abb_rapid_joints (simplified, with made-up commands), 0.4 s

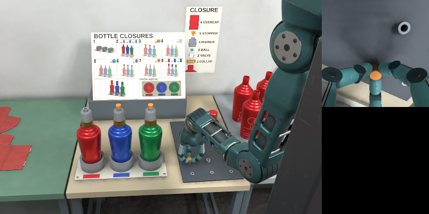R joints -19 0 92 -19 -56 -150, 431 90 31, 0 0 -100, -100 9 0, 13, tips 0 -14 152, 12 7 152, -13 8 152. Torso joints 755. Base. Camera -422 391 839, 82 -18 -54, -19 -98 2
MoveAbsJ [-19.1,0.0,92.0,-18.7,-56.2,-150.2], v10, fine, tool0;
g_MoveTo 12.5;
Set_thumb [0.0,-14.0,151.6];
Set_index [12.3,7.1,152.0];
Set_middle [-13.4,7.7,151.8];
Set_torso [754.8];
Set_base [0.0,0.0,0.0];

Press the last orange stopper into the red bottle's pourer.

MoveAbsJ [-20.1,-0.4,99.1,-18.2,-62.8,-151.4], v80, fine, tool0;
g_MoveTo 38.8;
Set_thumb [0.0,20.0,126.7];
Set_index [-28.1,-16.3,111.0];
Set_middle [27.2,-16.0,111.3];
Set_base [-0.1,0.0,0.0];
